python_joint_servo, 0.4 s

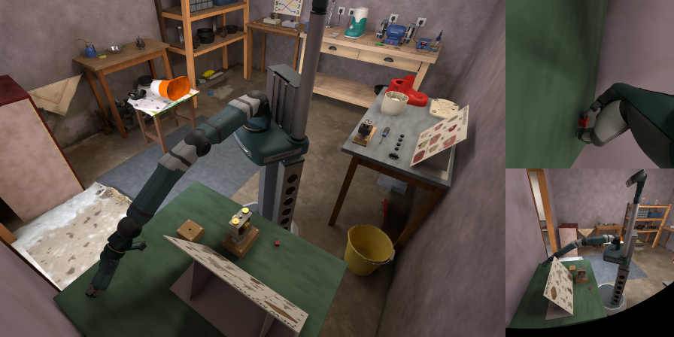R joints -27 87 35 2 -59, 815 359 15, 66 -24 -71, 34 94 0, 17, tips 15 24 124, 15 69 125, 6 43 74. Torso joints 708. Base. Camera 508 912 883, -33 -67 -67, -91 42 2
arm.servo_j([-0.469, 1.520, 0.615, 0.038, -1.027])
arm.gripper.move(0.017)
arm.move_thumb(0.015, 0.024, 0.124)
arm.move_index(0.015, 0.069, 0.125)
arm.move_middle(0.006, 0.043, 0.074)
torso.move(0.708)
base.move(0.000, 0.000, 0.000)

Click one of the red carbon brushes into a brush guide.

arm.servo_j([-0.469, 1.522, 0.613, 0.037, -1.027])
arm.gripper.move(0.007)
arm.move_thumb(0.015, 0.033, 0.124)
arm.move_index(0.016, 0.060, 0.125)
